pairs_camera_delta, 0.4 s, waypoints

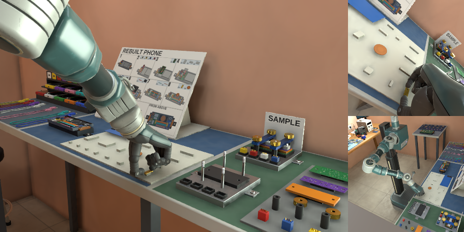R -61 136 782, -1 97 24, 68 -17 72, 9, tips 17 29 107, 18 63 108, 6 43 74, -10 40 66, -21 39 59. Base. Camera 332, 1 -97 -25

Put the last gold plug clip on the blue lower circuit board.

position x=+0 y=-7 z=-2 grip=-9 thumb thumb_x=+0 thumb_y=+2 thumb_z=-2 index index_x=+1 index_y=-4 index_z=-2 middle middle_x=+0 middle_y=+0 middle_z=-5 ring ring_x=+0 ring_y=+0 ring_z=-4 little little_x=+1 little_y=+1 little_z=-4 | base forward=+0 left=+0 turn_left=+0.0
